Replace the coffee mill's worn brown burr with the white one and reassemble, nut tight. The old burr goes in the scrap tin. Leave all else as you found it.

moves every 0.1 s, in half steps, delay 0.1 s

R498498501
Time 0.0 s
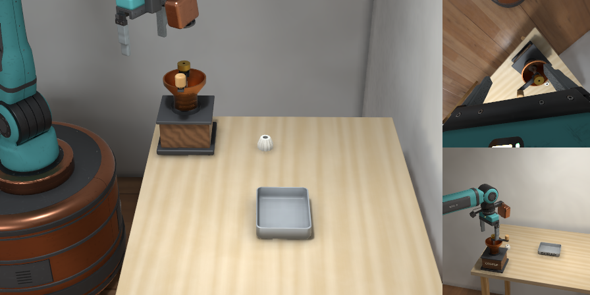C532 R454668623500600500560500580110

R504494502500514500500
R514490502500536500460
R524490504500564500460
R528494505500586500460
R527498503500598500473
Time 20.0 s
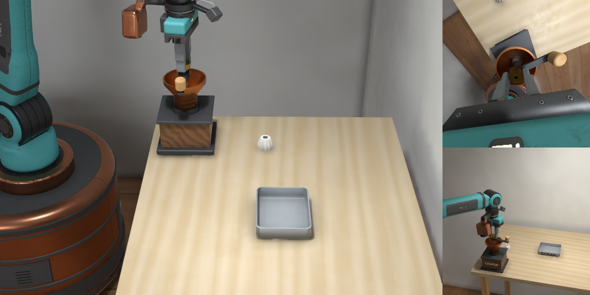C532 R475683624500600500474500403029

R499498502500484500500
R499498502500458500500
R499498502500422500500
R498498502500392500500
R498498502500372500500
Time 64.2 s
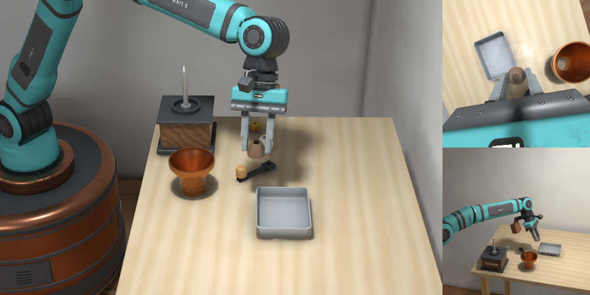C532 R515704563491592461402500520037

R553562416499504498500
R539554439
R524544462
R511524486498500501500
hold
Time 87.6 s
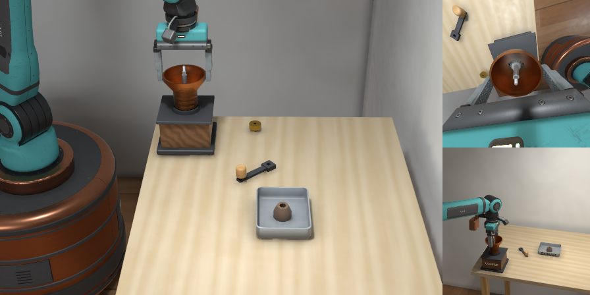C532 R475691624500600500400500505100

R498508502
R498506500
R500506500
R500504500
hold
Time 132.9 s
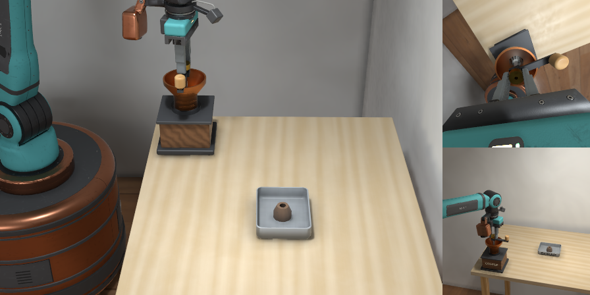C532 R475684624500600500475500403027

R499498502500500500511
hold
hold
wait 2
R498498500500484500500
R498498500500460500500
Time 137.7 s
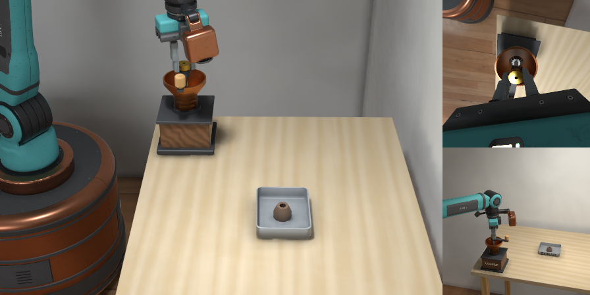C532 R475684624500600500597500523027

R497500504500626498500
R498500504500626500500
R499500504500624500500
R500500504500614500500
R499500503500598500500
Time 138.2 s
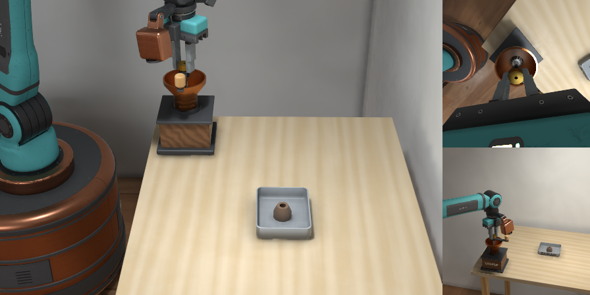C532 R475684624500600500577500436027

R500498503500578500500
R500498503500564500500
R500498504500554500500
R500498504500546500500
R500498504500534500500
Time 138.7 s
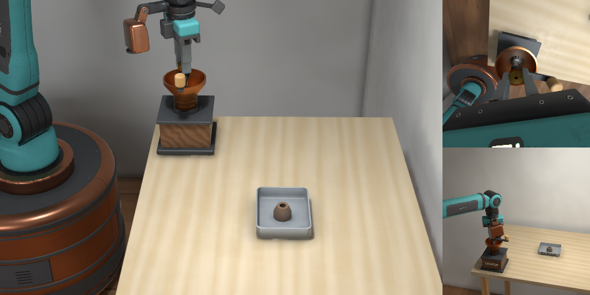C532 R475684624500600500535500406027

hold
hold
hold
R499498502500500500500
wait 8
R499498502500500500516
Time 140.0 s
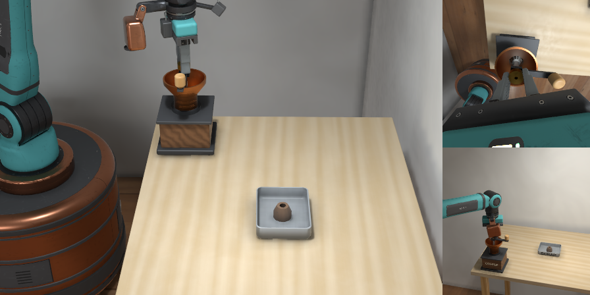C532 R475684624500600500525500403027

hold
hold
hold
R498490501
R498472501500504500500
R497448503
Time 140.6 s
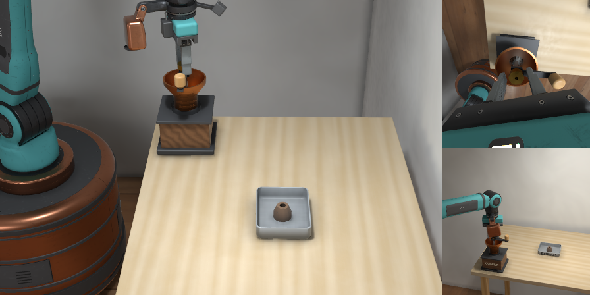C532 R475683624500600500525500403043

R494426507
R487412509
R480408516
R472412520
R470428524
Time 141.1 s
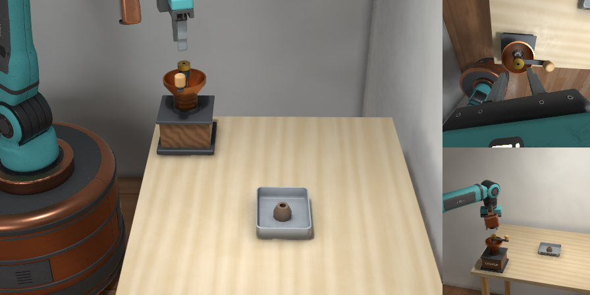C532 R473667626500600500523500403043

R472448520
R483470512
hold
hold
hold
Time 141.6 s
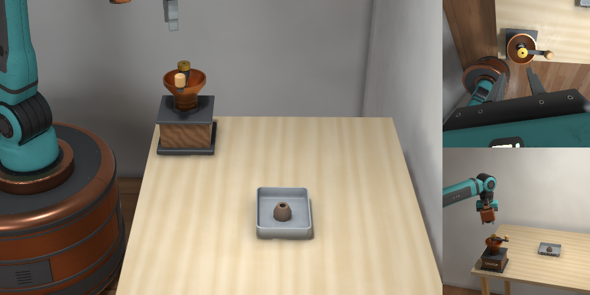C532 R469659629500600500524500403043

hold
hold
hold
hold
hold
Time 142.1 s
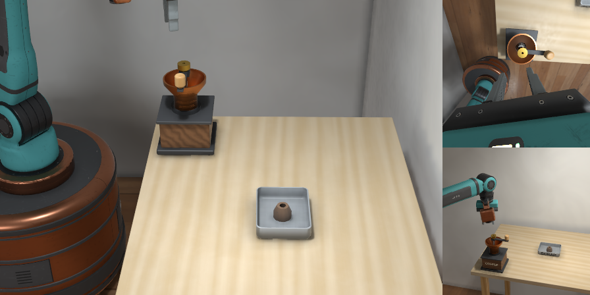C532 R469659629500600500524500403043

hold
hold
hold
hold
hold
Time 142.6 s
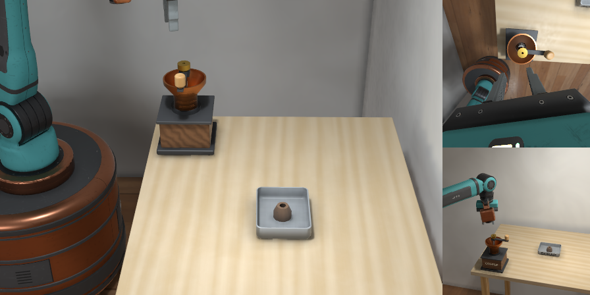C532 R469659629500600500524500403043

done
